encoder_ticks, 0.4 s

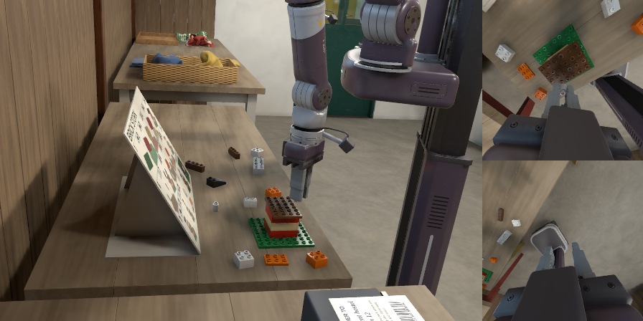R joints 38 -3 37 114 0 31 -18, 285 -362 323, 1 0 -100, -33 -94 0, 37. L joints 53 45 31 120 -1 -16 -74, 202 377 114, 0 0 -100, -37 -93 0, 14. Torso joints 806. Base. Camera 142 1306 525, 19 -92 -35, -97 -23 7
2477,2014,2474,3344,2050,2404,1838,37,2653,2558,2396,3413,2041,1872,1200,14,806,0,0,2048

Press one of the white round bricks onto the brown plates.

2477,2014,2474,3344,2049,2404,1840,37,2654,2571,2401,3403,2042,1863,1197,0,806,0,0,2048
